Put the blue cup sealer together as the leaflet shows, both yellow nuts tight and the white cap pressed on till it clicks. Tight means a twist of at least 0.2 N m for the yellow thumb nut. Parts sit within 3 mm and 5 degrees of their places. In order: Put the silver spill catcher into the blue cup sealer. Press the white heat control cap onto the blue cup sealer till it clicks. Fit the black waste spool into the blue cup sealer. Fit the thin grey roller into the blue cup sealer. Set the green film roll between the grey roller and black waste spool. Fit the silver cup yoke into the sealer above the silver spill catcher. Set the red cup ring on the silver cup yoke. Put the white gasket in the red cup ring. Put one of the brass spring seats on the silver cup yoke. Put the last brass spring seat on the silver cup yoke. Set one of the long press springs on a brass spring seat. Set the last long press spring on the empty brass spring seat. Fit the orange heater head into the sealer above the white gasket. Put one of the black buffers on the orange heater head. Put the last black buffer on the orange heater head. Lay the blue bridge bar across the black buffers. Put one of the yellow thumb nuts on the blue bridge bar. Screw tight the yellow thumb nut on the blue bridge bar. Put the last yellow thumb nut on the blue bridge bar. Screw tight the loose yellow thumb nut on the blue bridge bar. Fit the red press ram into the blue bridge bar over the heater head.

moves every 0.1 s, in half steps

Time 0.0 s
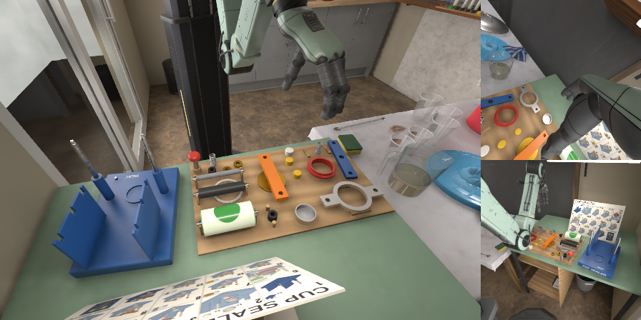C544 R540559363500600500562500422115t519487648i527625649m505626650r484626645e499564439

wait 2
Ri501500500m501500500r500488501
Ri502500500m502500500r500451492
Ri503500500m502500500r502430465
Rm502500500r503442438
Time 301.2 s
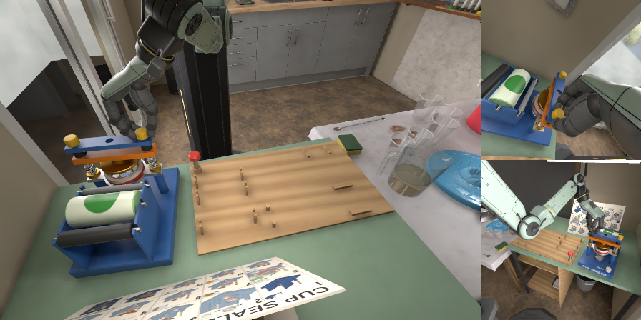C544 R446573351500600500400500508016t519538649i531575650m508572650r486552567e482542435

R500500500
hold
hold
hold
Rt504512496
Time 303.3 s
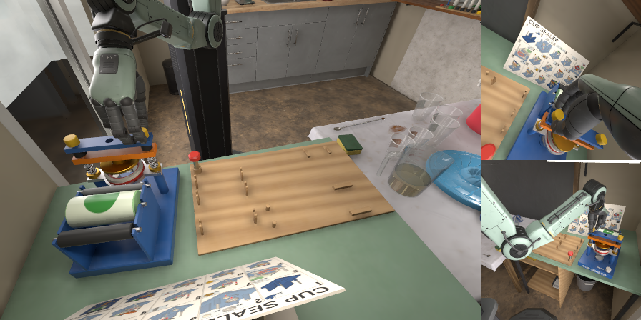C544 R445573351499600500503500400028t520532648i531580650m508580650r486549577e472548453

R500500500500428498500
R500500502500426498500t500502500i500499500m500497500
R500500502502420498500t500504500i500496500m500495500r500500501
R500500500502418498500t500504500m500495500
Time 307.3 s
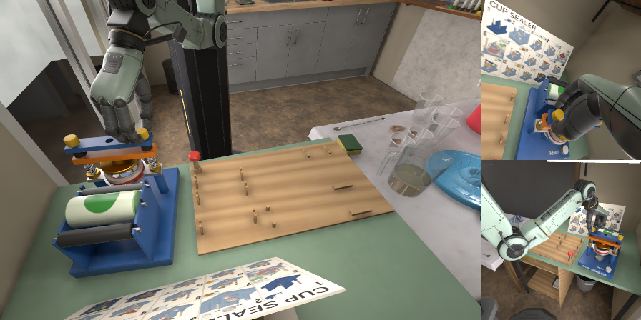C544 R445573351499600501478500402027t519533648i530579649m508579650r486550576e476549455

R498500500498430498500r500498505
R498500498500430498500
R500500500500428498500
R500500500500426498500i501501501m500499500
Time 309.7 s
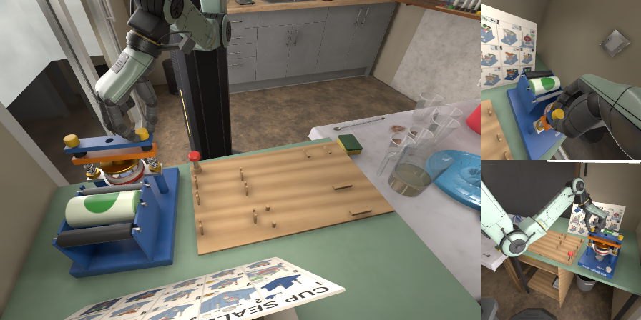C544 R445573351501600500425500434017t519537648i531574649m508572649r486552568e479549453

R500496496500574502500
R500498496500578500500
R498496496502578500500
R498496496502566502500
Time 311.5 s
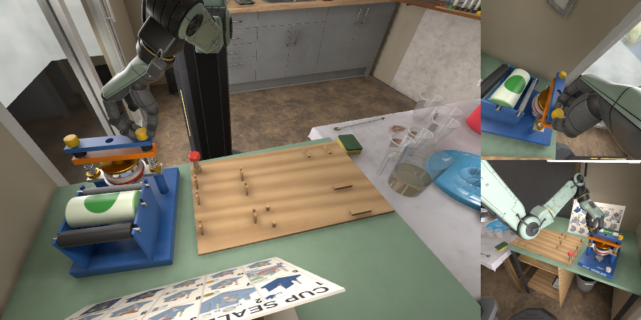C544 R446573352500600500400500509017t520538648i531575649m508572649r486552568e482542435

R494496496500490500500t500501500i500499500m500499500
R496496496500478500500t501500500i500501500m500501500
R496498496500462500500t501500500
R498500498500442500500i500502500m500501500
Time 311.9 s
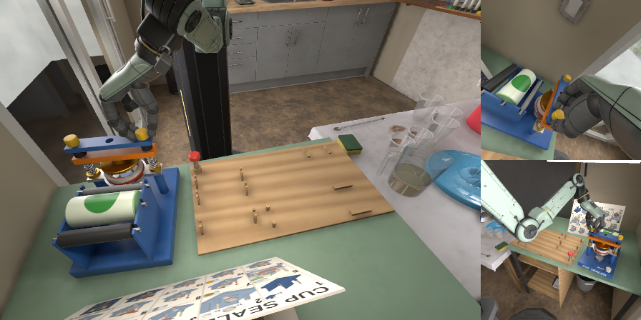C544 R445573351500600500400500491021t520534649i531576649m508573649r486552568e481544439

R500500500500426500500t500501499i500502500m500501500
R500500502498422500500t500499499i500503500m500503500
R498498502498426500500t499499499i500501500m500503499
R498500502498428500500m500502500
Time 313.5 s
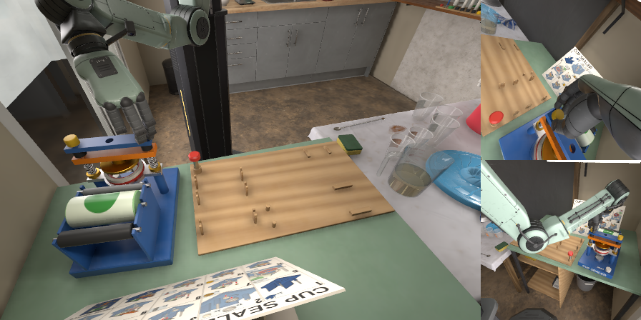C544 R445573351499600500570500428021t519535649i531576650m508575650r487549580e461541440

R500498500502444498500t500501500i499500500m501500500
R500498502502482498500t500505498i500498499m500499499r500500498
R502498502500526500500t500510497i500496498m500496498r500500496
R502500502500558500500t501512497i499494498m499495498
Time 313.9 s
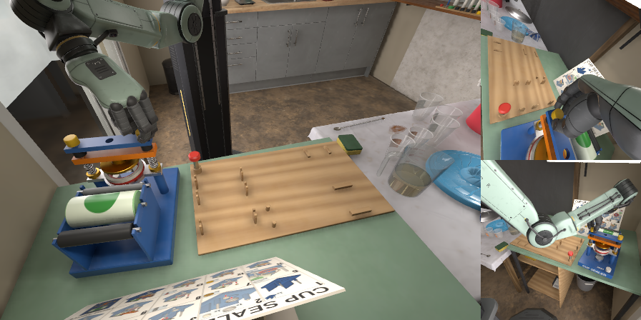C544 R445573351500600500579500439018t519537648i531576650m508574649r487549578e459539437

R502500502500576500500r500500496
R502498500500582500500t503511497i499494498m500495498r500500497
R502498500500578500500r500500497
R502500498500574500500r500501497
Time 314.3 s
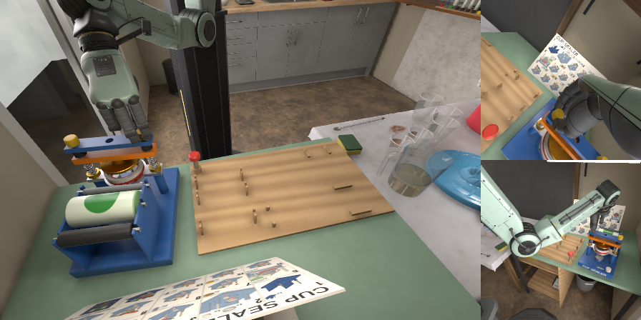C544 R445573351500600501532501405017t519538648i531575649m508573649r487549574e468546449

R502498498498574502500
R502498500498572502500t502512497i499495499r500501497
R502498500500570502500
R502498498500568502500r500501497
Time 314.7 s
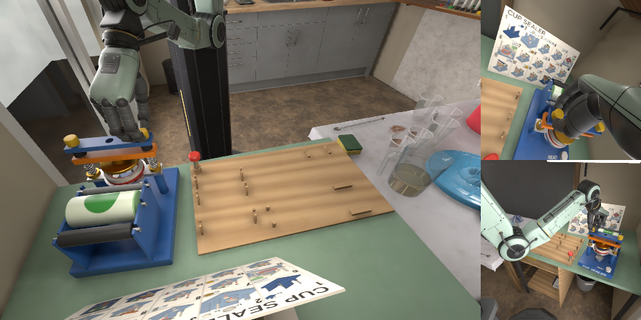C544 R445573351501600500484500401017t519537648i531575649m508572649r486550571e475549455

R502498498500568502500
R500498498500570502500
R500498496500572502500t503512497r500501499
R500498496500572502500
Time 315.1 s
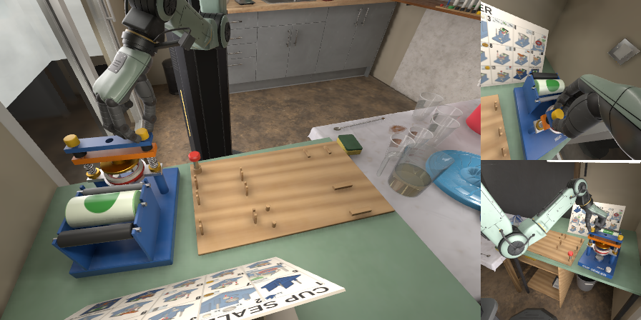C544 R445573351500600500431500428017t518537648i531575650m508572649r486551568e479549454

R500498496500572500500
R500498496500576500500
R500498496500580502500
R498498496502574502500
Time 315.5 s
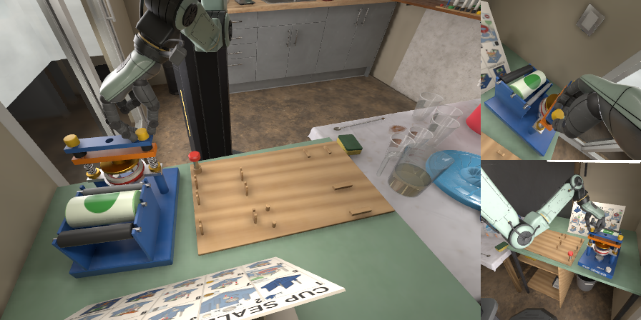C544 R445573351501600499403500478017t518537648i531574649m508572649r486552568e481545443

R498498496502560502500t504512497m500497499
R498498496502538500500t502506499i500498500m500498500
R498498498500512500500t501500500i500501500m500499500
R498498498500488500500t500499500m500500499
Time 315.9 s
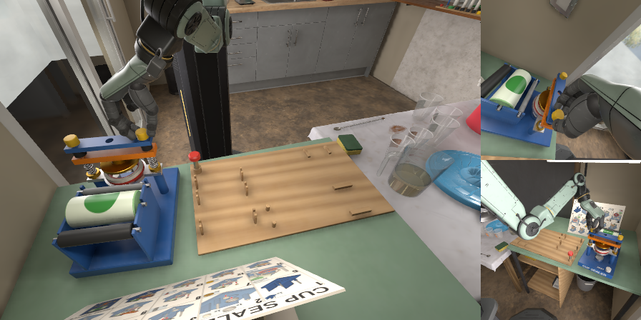C544 R445573351500600500400500507019t517536649i531574650m508573650r486552568e482542435

R498498498500468500500i500501500m500501500
R498498498500448500500t501500500i500501500m500502500
R500500500500432500500t501500500i500502500m500502500
R500500502500424500500t500498500i500503500m500503500
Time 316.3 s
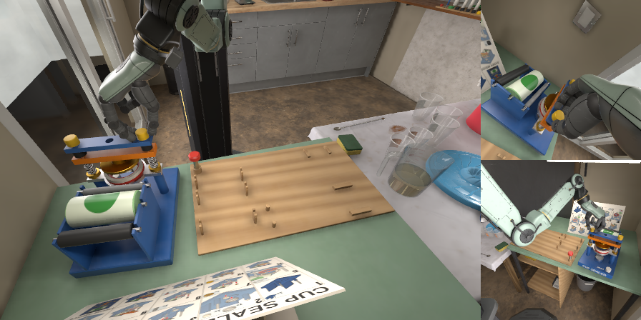C544 R445573351500600500405500470023t518534649i531576650m508575649r486552568e481546444

R498500502500424500500t500498499
R500500500498426500500
R500502500498428500500t500500499m500502500r500498504
R500502500498430500500t501501500i500501500m500502500r500499506
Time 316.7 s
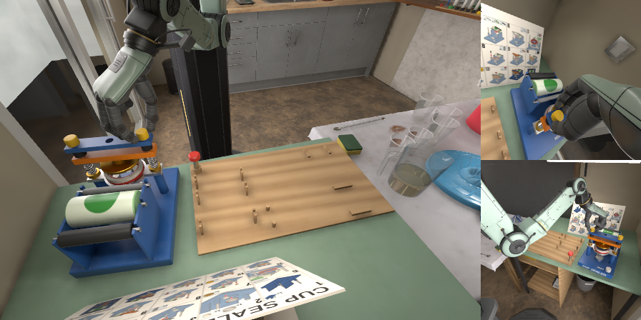C544 R445573351499600501436500423027t518532648i531578650m508577649r486551569e479549454

R500500502500432498500m500502500r500499506
R500500502500432498500t501500501r500499507
R500500500498430498500m500501500
R500500500498430498500r500499504
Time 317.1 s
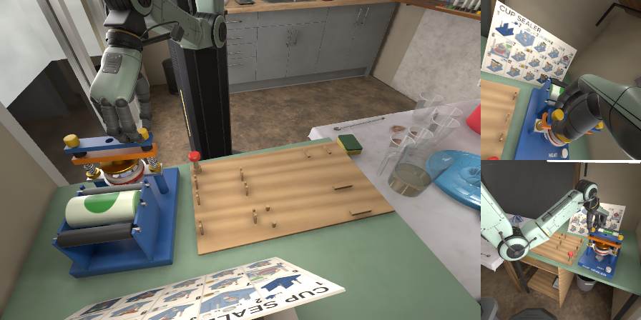C544 R445573351499600501478500403027t519532648i531579650m508579649r487549576e475549455

R500500500500430498500
R500500500500428498500
R500500500500426498500t500502500r500500501
R500500500502422498500t500505500i500496500m500496500
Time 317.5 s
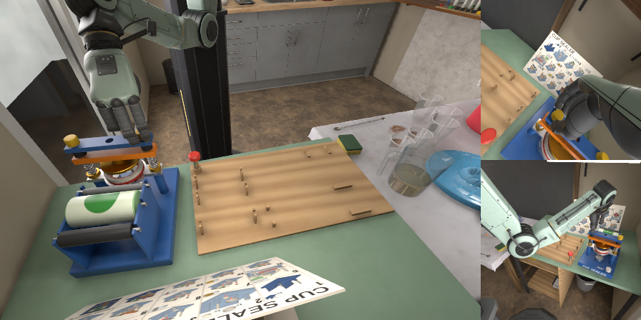C544 R445573351499600499532500405028t519532649i531579650m508579649r487549579e467546448

R500500500502418498500t500505500
R498498500500422498500t500505500i500496500m500496500
R500498500500436498500t500499499i500496500m500496500
R502498500502466500500t500505499i499498500m500499500r500500499
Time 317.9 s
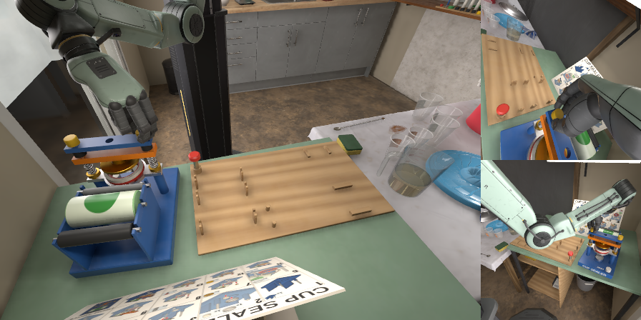C544 R445573351500600499579500439020t520536649i531576650m508575650r487549580e459539436

R502500500502510500500t501509498i499496499m500498499r500500497
R500500502502546500500t501514497i499495498m500497498r500500496
R502500502500570500500
R502500500500580500500t502513497i499493498m500495499r500500497
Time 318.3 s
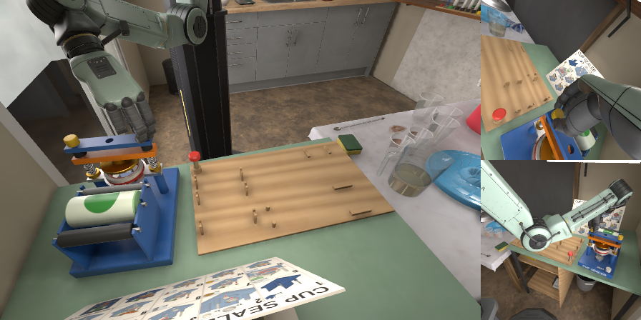C544 R445573351500600501569501428017t519538649i531576650m508574649r487549576e462542442

R502498500500580500500m500495499r500500497
R502500498498576500500r500500497
R502500498498574502500t503512497r500501497
R502500500500572502500
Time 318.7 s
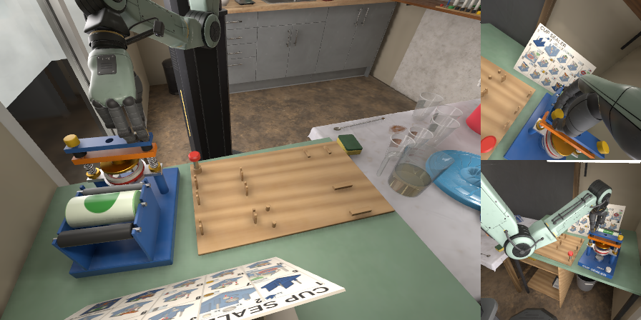C544 R445573351500600501509501400017t518538649i531575650m508573649r487549572e471548452

R502500498500570500500t504513496r500501497
R502500498498570500500
R502500498498570502500m499497498r500501497
R500498496500568502500
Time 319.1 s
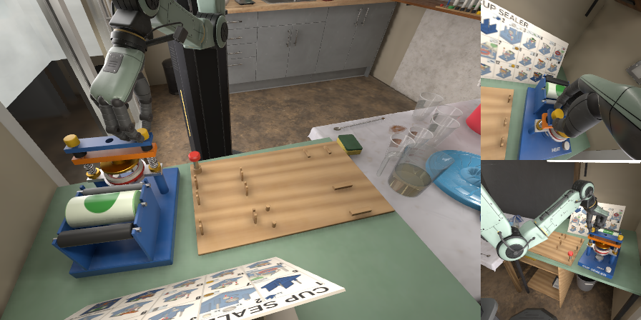C544 R445573351501600500457500410017t518537649i531575650m508573649r487550569e477549456

R500500496500570502500
R500498496500572502500
R500498496500572502500
R498498496500574500500
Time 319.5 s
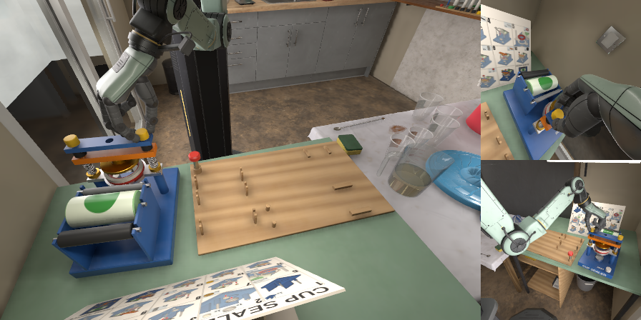C544 R445573351500600500421500439017t518537649i531574650m507572649r486551568e480548451

R498498496502578500500
R498498496502578502500
R498498496502568502500
R498498496502550502500
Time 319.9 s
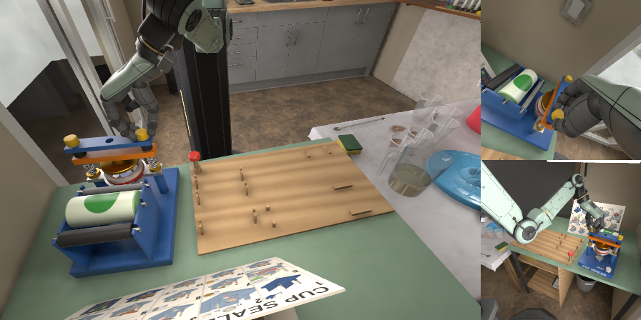C544 R445573351500600500400500497017t518537648i531574650m507572648r486551568e482543438

R496498496500526500500
R496498498500508500500t505514496r500501499
hold
hold
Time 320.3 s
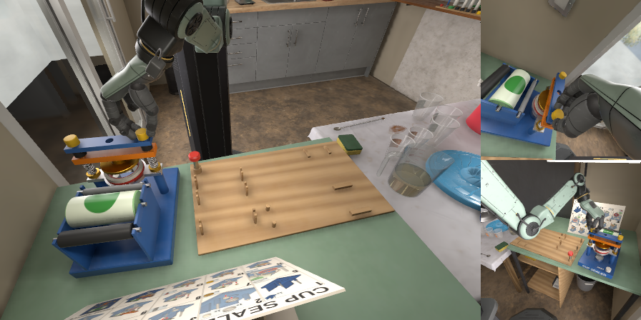C544 R445573351500600500400500509017t518537648i531574650m507572648r486552567e482542435

R498500500
hold
hold
R498500498
Rt504510498m500498500
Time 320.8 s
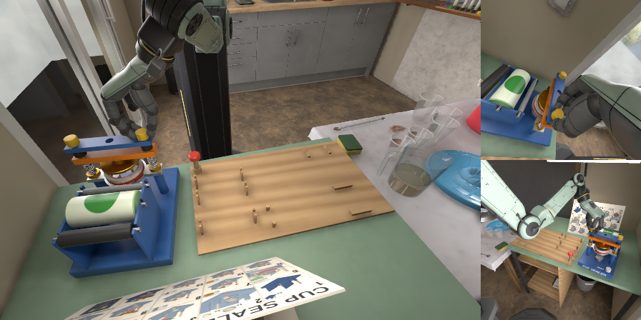C544 R446573351500600500400500509017t519538648i531575650m507572648r486552567e482542435

R496498498500496500500t501503500i500498500m500499500
R496498498500490500500t500499500i500501500m500501500
R496498498500478500500
R498498498500462500500i500502500m500502500
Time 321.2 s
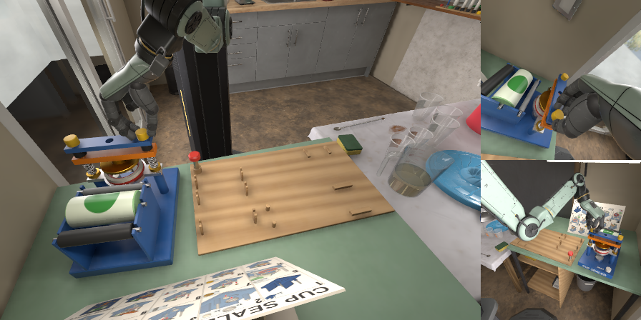C544 R445573351500600500400500500021t518535649i531575650m507573649r486552567e482543437

R500500500500440500500t501501500
R500500502500424500500t500499499i500503500m500503500
R500500502500422500500t500498499i500503500m500503500
R498500502498424500500m500502500
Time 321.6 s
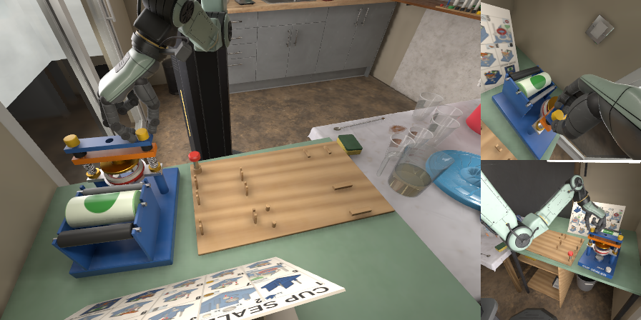C544 R445573351500600501414500450025t519533648i531578650m507576649r486552567e480547449

R498500500498426500500r500499501
R500500500498430500500m500501501r500498506
R500502500500432498500m501502501r500497509
R500500500500438498500t501500501r500498509
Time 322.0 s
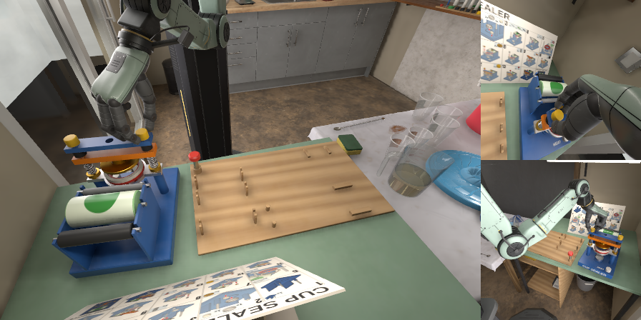C544 R445573351500600501453500412027t519532648i531579650m507578650r487549573e477549455

R500500500498450498500m501502500r500499506
R500500500498472500500m500501500r500500504
hold
hold
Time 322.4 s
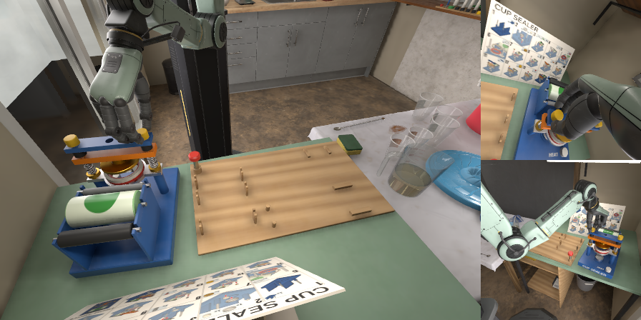C544 R445573351499600500475500403028t520532649i531579650m508579650r487548579e476549456

Rt500503500i500498500m500498500
Rt500506500i500495500m500495500
Ri500495500
Rt500500499i500494500m500495500
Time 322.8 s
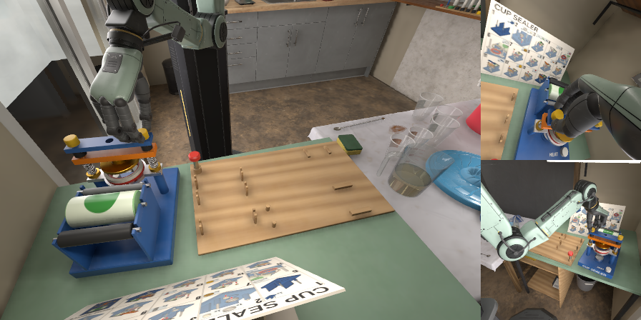C544 R445573351500600500474500403021t520535649i531575650m508575650r487549580e476549456

Ri500497500m500495500
Ri499499499m500495500
Rt500502500i499497499m500500499
Rt501515497i499492498m500496498r500500498
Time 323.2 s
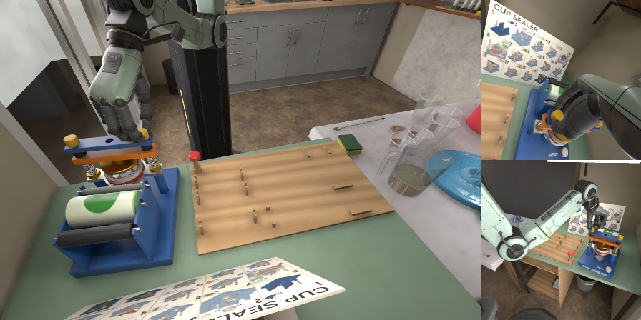C544 R445573351500600500474500403020t520534648i531574650m508572650r487549580e476549456

Rt502523494i498488497m499492496r500500496
hold
R500500500500504500500t502522493i498487496m499490496r500500496
R500500500500516500500t502522493m500490496r500500497
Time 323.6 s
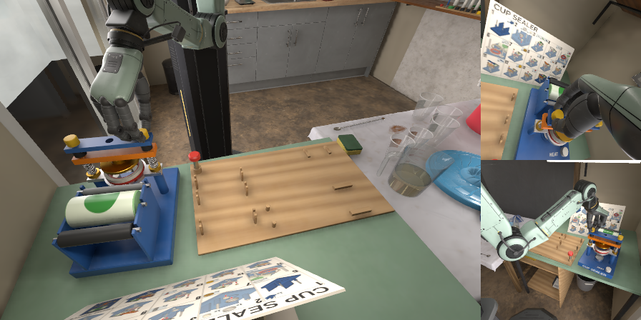C544 R445573351500600500473500404016t519537648i531572650m507571649r487549575e476549456

R500500500500530500500t503523493r500500497
R500500500500536500500t503524492i497487495r500501497
R500500500500536500500t503526491i497486495m500489495r500501497
R500500500500536500500t504528490i497485495m499488495r500501497
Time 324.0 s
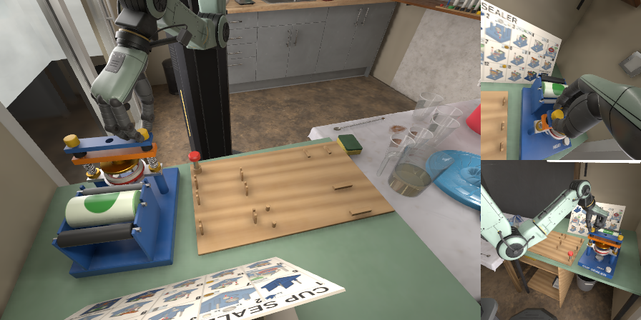C544 R445573351500600500450500413016t519537648i532572650m508571649r487549571e478549456

R500500500500536500500t504530489i497484494m499487494r500501497
R500500500500536500500
R500500498502536500500r500501498
R500500498502536500500t505530489r500501499
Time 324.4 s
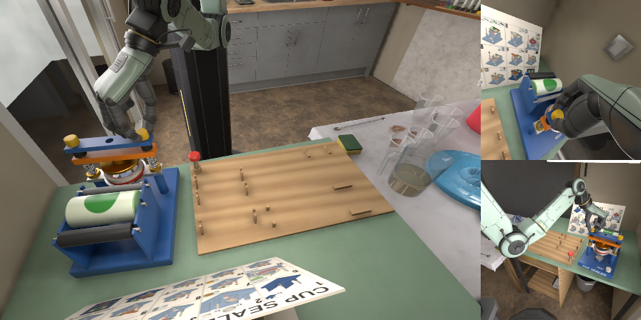C544 R445573351500600500428500431015t518537648i532571650m507571649r487551568e479549453

R500500500500534500500
R500498500500534500500
R500500498502536500500
R500500498502536500500t505527491i496486495m500489495
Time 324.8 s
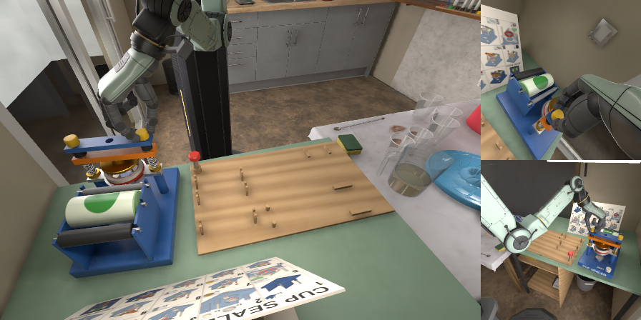C544 R445573351500600500411500453015t518537648i532571650m507571649r487551567e480547448

R500500498500536500500t506530489i496484494m500488494
R500500498500536500500
R500498498502536500500
R500498498502536500500
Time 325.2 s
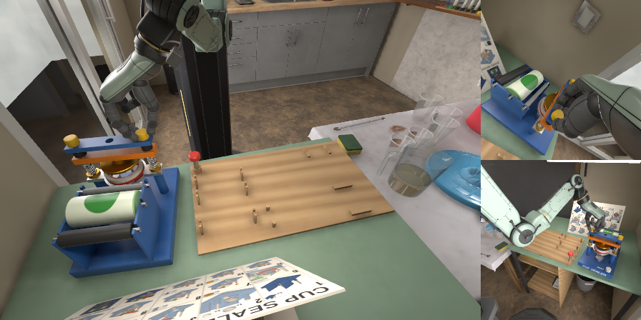C544 R445573351500600500402500480015t518537648i532571650m508571649r487551567e481545442

R500500498500534500500
R500500498500534500500
R498498498500532500500
R498498498502520500500
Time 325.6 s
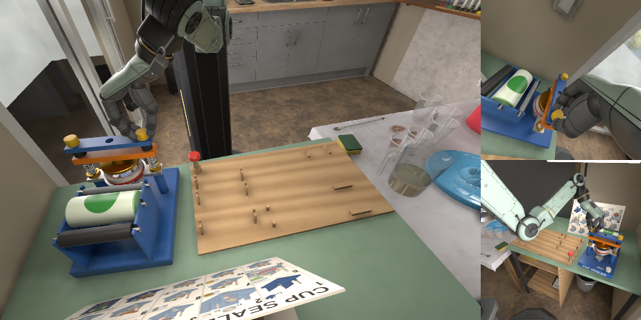C544 R445573351500600499400500506015t518537648i532571650m508571649r487551567e482542435

hold
Rt507530489
hold
Rt505522493i497489496m500491496
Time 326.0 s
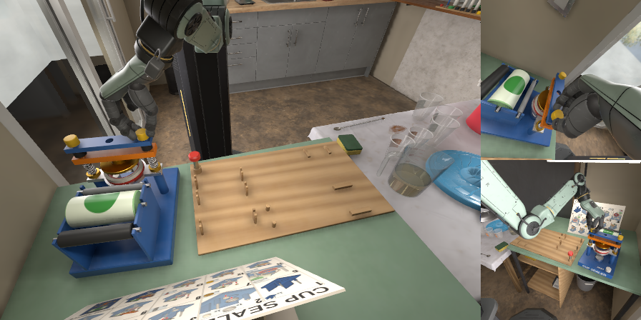C544 R445573351500600500400500509015t519537648i532571650m508571649r487551567e482541434

R498500498500496500500t501507498i499497499m500498499
R498500498500488500500t499500500i500501500m500501500
R500500498500474500500t499500500
R500500500500456498500t500500499i500501500m500501500
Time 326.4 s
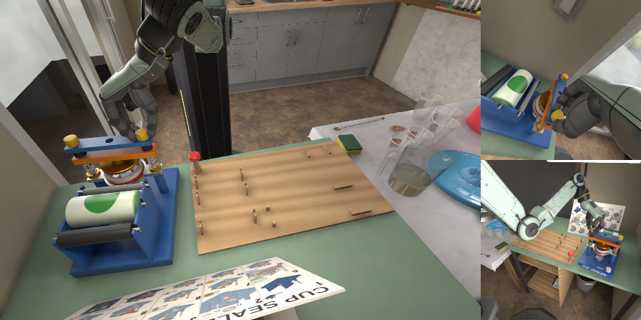C544 R445573351499600500400499499019t518534649i532573650m508573650r487551567e482543437

R500500500500438498500t500500499
R500500500498424500500t500498500i500503500m500503500
R500500502498422500500t500496500i500507500m500507500r500499504
R500500502498424500500t501496501i499506500m500507500r500499506
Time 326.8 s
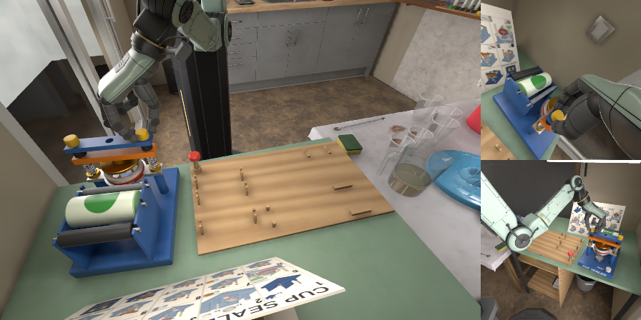C544 R445573351500600501411500455023t518533648i532575650m508575650r487551568e480547449

R500500500498426500500t501499500m500504500r500499506
R500502500498428500500t501502500r500499507
R500502500500432498500r500499506
R500500500500440498500r500499505
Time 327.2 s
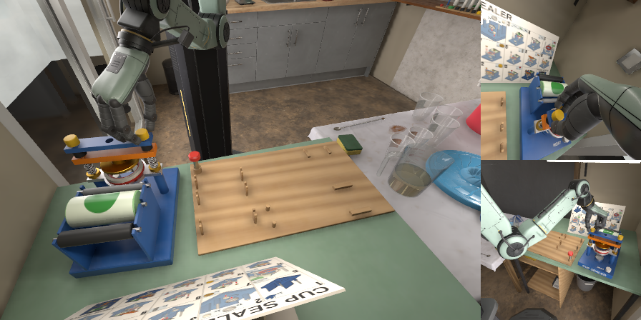C544 R445573351500600501454500411029t519532649i531580650m508580650r487549577e477549455

R498498500498454500500
R498498500498476500500
hold
R502500502500498498500
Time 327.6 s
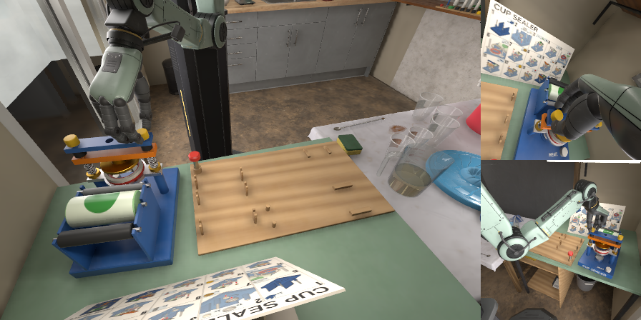C544 R445573351499600500474500403028t519532649i531580650m508580650r487549580e476549456

Rt500502500i500496500m500498500
R500500500t500505500i500494500m500495500
Ri499494500
Rt500504500i499493500m500495500
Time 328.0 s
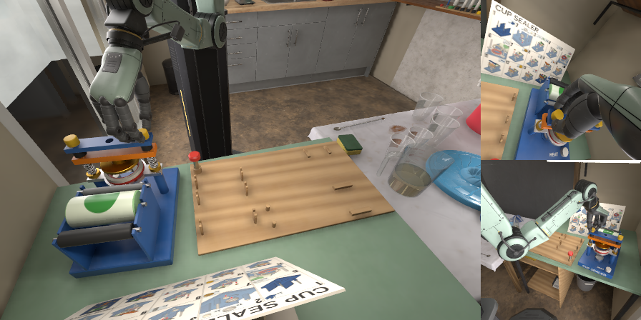C544 R445573351500600500475500403021t519535649i531575650m508576650r487549580e475549456

Rt500499500i500498499m500495500
Ri500499499m500495500
Rt500503499i500496499m500499500
Rt501516496i499490498m500496498r500500498
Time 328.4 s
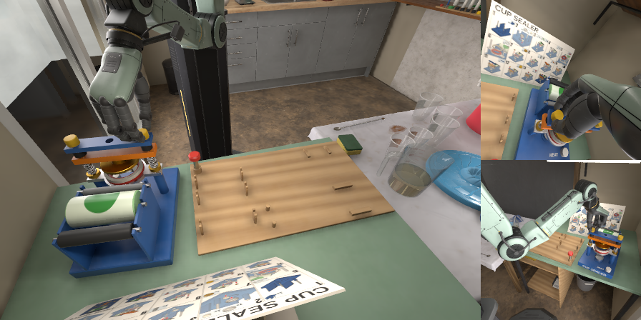C544 R445573351500600500475500403020t519534649i531574650m508572650r487549580e475549455

Rt502524493i498487496m500492496r500500496
Ri497487496m500491496
R500500500500506500500t503522493r500500496
R500500500500520500500m499491496r500500497
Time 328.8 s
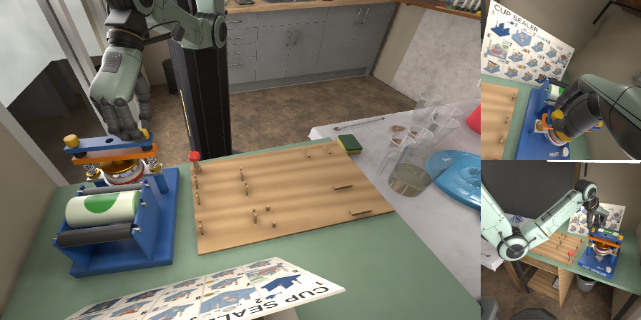C544 R445573351500600500473500404016t519537649i531572651m508572650r487549575e476549456

R500500500500530500500r500500497
R500500500500534502500r500501497
R500502500500536502500
R500502500500538500500r500501497
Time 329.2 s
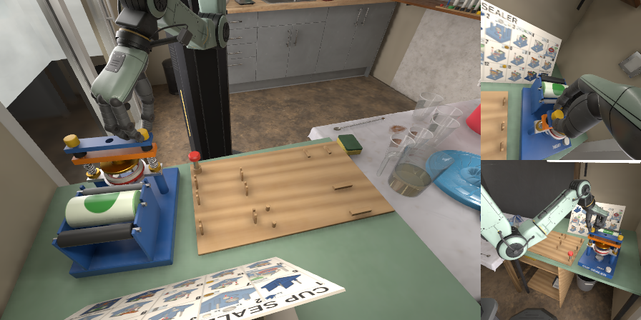C544 R445573351500600500453500412016t518537648i531572651m508572650r487549572e478549456

R498500500500536500500t504523493r500501497
R498500500502536500500t504522493r500501497
R500500500502536500500t504523493i498487495r500501498
R498500500500536500500t504522493r500501499
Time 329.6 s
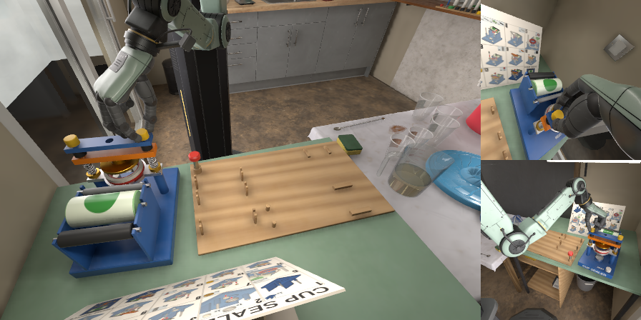C544 R445573351500600500430500429016t518537648i531572651m508572650r487551568e479549453

R498500500500536500500t505522493
R500500500500536502500t506523493i497488496
R500500500502536502500t506524492m500490495
R500500500502536500500t506522493m500491496
